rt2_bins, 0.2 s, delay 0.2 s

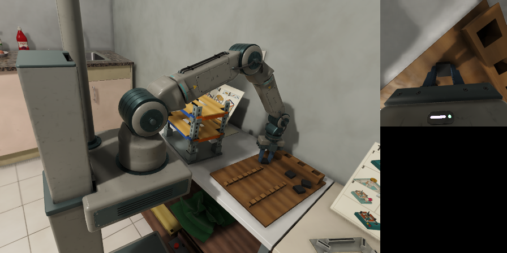R 663 -52 26, 0 0 -100, 85 -53 0, 34. Base. Camera -148 -513 604, 52 71 -47, 83 -54 11

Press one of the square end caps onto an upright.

0 124 130 153 129 129 132 199 128 128 128
